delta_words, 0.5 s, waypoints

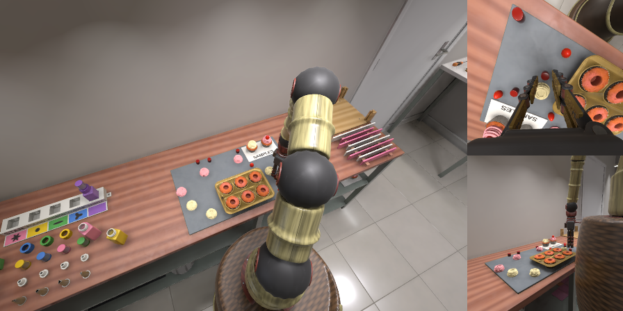R 236 976 605, 0 100 0, -60 0 -80, 33. Camera 1045, 0 81 59, 100 0 0

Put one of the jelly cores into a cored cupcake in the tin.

R down 26 tipaway 0
